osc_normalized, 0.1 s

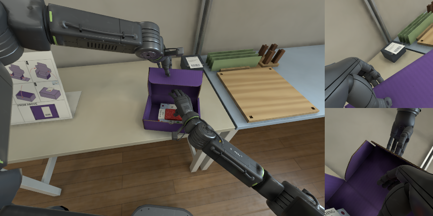R 534 2 925, 67 37 -64, 59 24 77, 81, tips 13 -15 101, 17 78 106, 3 80 105, -10 83 102, -24 81 89. L 590 27 1047, 7 -22 -97, -100 2 -7, 28, tips 14 -19 104, 18 -60 105, 4 -61 104, -10 -65 102, -24 -59 92. Base. Head 5 50. Camera 129 7 1378, 63 6 -77, 10 -100 0

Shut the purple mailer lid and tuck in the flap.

[-0.050, 0.000, 0.017, 0.000, 0.000, 0.000, -0.62, 0.000, 0.022, 0.002, 0.000, -0.036, 0.000, 0.000, -0.014, 0.000, 0.000, -0.031, -0.002, 0.000, -0.022, -0.002, 0.000, 0.000, 0.000, 0.000, 0.000, 0.000, 0.33, 0.000, 0.000, 0.000, 0.000, 0.000, 0.000, 0.000, 0.005, 0.006, 0.000, 0.000, 0.000, 0.006, 0.007, 0.000, 0.000, 0.000, 0.000, 0.000, 0.000]
